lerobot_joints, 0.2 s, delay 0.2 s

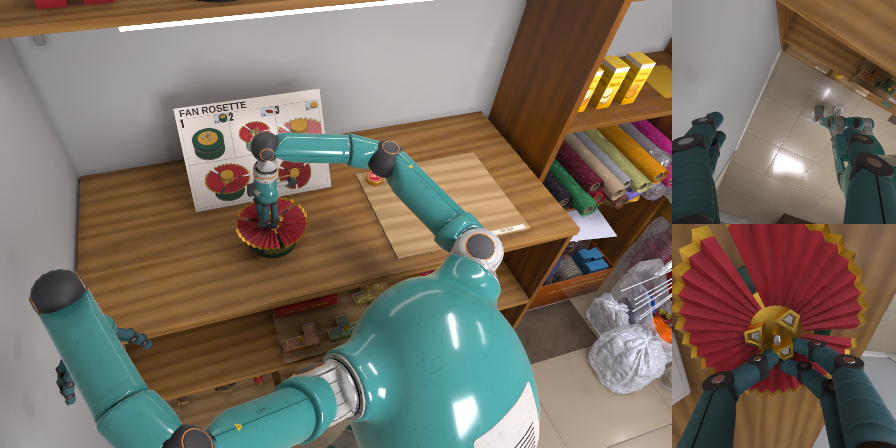R joints 126 37 -74 67 105 -93 -108, 576 9 95, -6 14 -99, -97 22 9, 5, tips 0 -13 145, 12 15 147, -12 2 144. L joints 61 135 -26 94 -51 99 -88, 362 503 237, 0 0 -100, 0 -100 0, 126, tips 0 75 145, 12 -74 147, -12 -74 147. Torso joints 358. Base. Camera -184 494 1089, 47 -47 -74, -67 -74 5
{"right_j1.pos": 125.8, "right_j2.pos": 37.3, "right_j3.pos": -73.6, "right_j4.pos": 67.0, "right_j5.pos": 105.1, "right_j6.pos": -92.8, "right_j7.pos": -108.2, "right_grip.pos": 4, "right_thumb_x.pos": 0.0, "right_thumb_y.pos": -13.4, "right_thumb_z.pos": 144.6, "right_index_x.pos": 11.5, "right_index_y.pos": 15.3, "right_index_z.pos": 147.2, "right_middle_x.pos": -11.5, "right_middle_y.pos": 2.1, "right_middle_z.pos": 144.3, "left_j1.pos": 61.2, "left_j2.pos": 135.4, "left_j3.pos": -25.7, "left_j4.pos": 93.6, "left_j5.pos": -50.5, "left_j6.pos": 98.7, "left_j7.pos": -88.1, "left_grip.pos": 100, "left_thumb_x.pos": 0.0, "left_thumb_y.pos": 75.1, "left_thumb_z.pos": 145.4, "left_index_x.pos": 11.5, "left_index_y.pos": -74.1, "left_index_z.pos": 146.5, "left_middle_x.pos": -11.5, "left_middle_y.pos": -74.1, "left_middle_z.pos": 146.5, "t1.pos": 358.2, "forward.pos": 0.0, "left.pos": 0.0, "turn_left.pos": 0.0}

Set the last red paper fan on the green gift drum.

{"right_j1.pos": 125.8, "right_j2.pos": 37.2, "right_j3.pos": -73.6, "right_j4.pos": 67.0, "right_j5.pos": 105.1, "right_j6.pos": -92.8, "right_j7.pos": -108.3, "right_grip.pos": 5, "right_thumb_x.pos": 0.0, "right_thumb_y.pos": -14.2, "right_thumb_z.pos": 144.2, "right_index_x.pos": 11.5, "right_index_y.pos": 16.3, "right_index_z.pos": 147.4, "right_middle_x.pos": -11.5, "right_middle_y.pos": 3.5, "right_middle_z.pos": 144.3, "left_j1.pos": 61.2, "left_j2.pos": 135.4, "left_j3.pos": -25.6, "left_j4.pos": 93.6, "left_j5.pos": -50.5, "left_j6.pos": 98.7, "left_j7.pos": -88.1, "left_grip.pos": 100, "left_thumb_x.pos": 0.0, "left_thumb_y.pos": 75.1, "left_thumb_z.pos": 145.4, "left_index_x.pos": 11.5, "left_index_y.pos": -74.1, "left_index_z.pos": 146.5, "left_middle_x.pos": -11.5, "left_middle_y.pos": -74.1, "left_middle_z.pos": 146.5, "t1.pos": 358.2, "forward.pos": -0.1, "left.pos": 0.0, "turn_left.pos": 0.0}
